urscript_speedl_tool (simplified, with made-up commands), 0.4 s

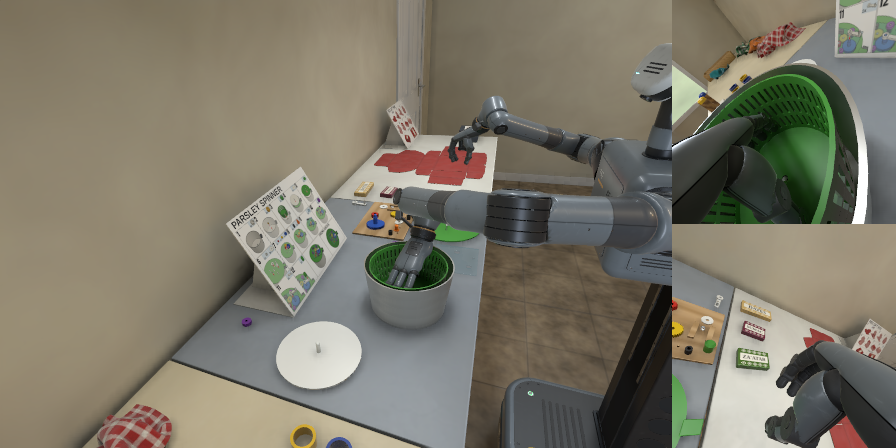R 444 471 1347, 0 100 0, -60 0 80, 36, tips 17 21 124, 26 73 125, 6 73 125, -13 40 66. L 141 615 775, 2 100 1, 58 -2 81, 96, tips 19 17 119, 32 -127 109, 6 -129 110, -20 -126 107. Base. Camera 662, -4 47 88, 100 7 0

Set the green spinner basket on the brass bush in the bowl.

right: speedl(in_tool([0.000, 0.000, 0.000, 0.00, 0.00, 0.00]), a=5)
right: rq_move(159)
right: set_thumb([0.000, 0.000, 0.000])
right: set_index([0.000, 0.000, 0.000])
right: set_middle([0.000, 0.000, 0.000])
right: set_ring([0.000, 0.000, 0.000])
left: speedl(in_tool([0.000, -0.001, 0.020, 0.00, 0.00, 0.00]), a=5)
left: rq_move(0)
left: set_thumb([0.000, 0.000, 0.000])
left: set_index([0.000, 0.000, 0.000])
left: set_middle([0.000, 0.000, 0.000])
left: set_ring([0.000, 0.000, 0.000])
set_base([0.000, 0.000, 0.000])
